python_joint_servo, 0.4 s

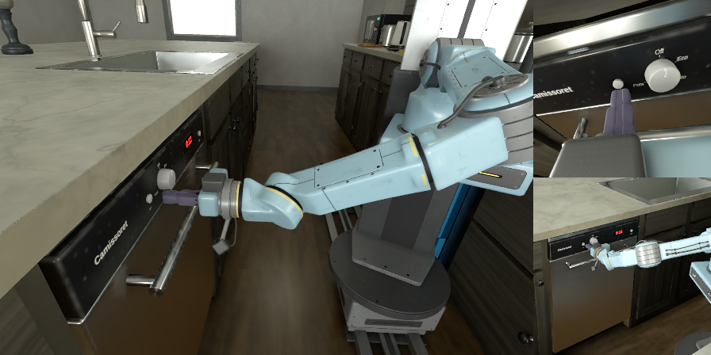R joints -13 92 -60 90 73 -38 35, 646 -375 773, 46 -89 0, -89 -46 0, 0. Torso joints 457. Camera 920 -39 1033, -77 -42 -47, -49 87 3
arm.servo_j([-0.234, 1.605, -1.049, 1.576, 1.278, -0.670, 0.604])
arm.gripper.move(0.000)
torso.move(0.457)

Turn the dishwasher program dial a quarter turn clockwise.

arm.servo_j([-0.239, 1.581, -1.031, 1.685, 1.178, -0.743, 0.750])
arm.gripper.move(0.040)
